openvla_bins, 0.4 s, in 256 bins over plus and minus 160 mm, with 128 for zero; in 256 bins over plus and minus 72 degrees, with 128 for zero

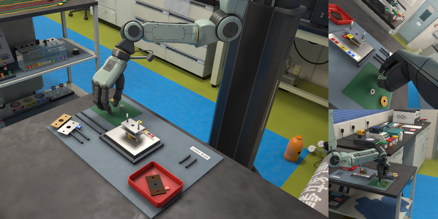R -187 -17 1073, -7 83 56, -61 40 -68, 20, tips 20 37 149, 31 76 150, 8 75 150, -13 48 80. Base. Camera 641, 8 -83 -56

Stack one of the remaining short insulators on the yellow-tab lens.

127 137 134 128 128 128 10 128 132 128 128 124 128 128 124 128 128 128 128 128 128 128
